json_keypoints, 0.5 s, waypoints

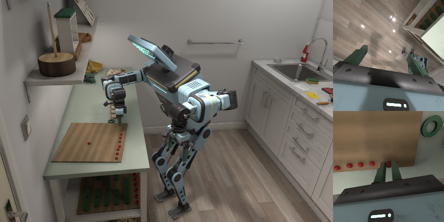R 445 -31 61, 1 0 -100, -39 -92 0, 16. L 428 579 214, 0 0 -100, 0 -100 0, 110. Base. Camera 1058 1417 977, -49 -73 -47, -84 54 4
{"right": {"points": [443.5, -30.6, 180.8, 451.9, -14.3, 60.8, 437.6, -47.8, 60.8]}, "left": {"points": [427.9, 579.5, 333.7, 428.1, 514.5, 213.7, 427.9, 644.5, 213.7]}, "base": [0.0, 0.0, 0.000]}

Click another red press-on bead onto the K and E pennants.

{"right": {"points": [456.3, -220.2, 185.7, 460.2, -211.6, 65.6, 452.2, -230.3, 65.7]}, "left": {"points": [428.0, 578.6, 334.1, 428.1, 513.7, 214.1, 427.9, 643.7, 214.2]}, "base": [0.1, 0.1, 0.000]}
